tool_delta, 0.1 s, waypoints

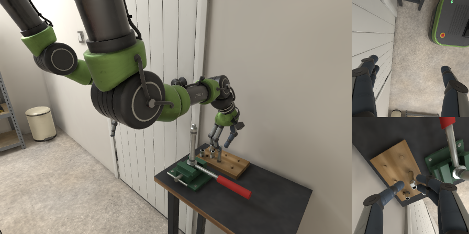R 180 391 632, -5 100 -2, -90 -6 -44, 25, tips 0 -21 145, 12 21 146, -12 21 146. L -242 441 862, 0 100 0, -61 0 -80, 126, tips 0 75 145, 12 -74 147, -12 -74 147. Base. Camera 485, 1 40 92, 100 -1 0

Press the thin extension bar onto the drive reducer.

R500498539500500501501t500500499i500500500m500501500 L499500500 B500500500
